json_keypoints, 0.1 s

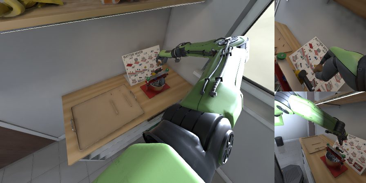R 482 -616 261, 29 -1 -96, 93 25 27, 12, tips 15 28 124, 15 65 125, 7 45 63, -10 43 56. Base. Head -41 53. Camera 106 -49 725, 46 -40 -80, -65 -76 0
{"arm": {"points": [447.3, -614.7, 375.8, 466.7, -619.7, 256.3, 496.6, -611.6, 265.2], "thumb": [15.1, 27.6, 124.0], "index": [15.1, 64.8, 125.0], "middle": [6.9, 45.1, 62.8], "ring": [-9.9, 42.9, 55.6]}, "base": [0.0, 0.0, 0.000], "head": [-0.713, 0.919]}

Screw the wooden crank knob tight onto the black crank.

{"arm": {"points": [447.0, -646.9, 390.3, 456.9, -649.6, 270.3, 476.2, -645.9, 273.5], "thumb": [16.0, 41.6, 120.2], "index": [17.1, 52.1, 121.3], "middle": [6.9, 44.3, 63.3], "ring": [-9.9, 42.5, 55.9]}, "head": [-0.711, 0.919]}
